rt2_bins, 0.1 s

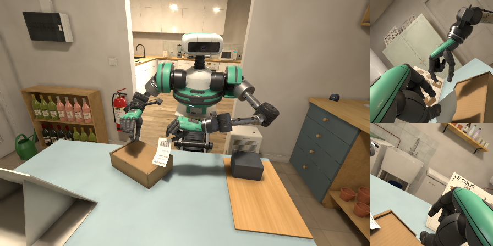R 527 -241 972, 50 13 -85, 86 -8 50, 18, tips 15 24 124, 15 70 126, 6 44 74, -10 40 66, -22 39 59. L 522 -89 993, 3 -64 -76, -4 76 -64, 6, tips 15 -32 124, 15 -61 125, 7 -43 74, -10 -40 66, -22 -39 60. Base. Camera 1120 15 1341, -90 -7 -43, -10 99 4

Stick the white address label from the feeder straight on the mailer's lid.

0 126 131 128 132 125 115 208 128 128 128 128 128 128 128 128 128 128 128 128 128 128 128 128 128 128 128 128 128 240 128 128 128 128 128 128 128 128 128 128 128 128 128 128 128 128 128 128
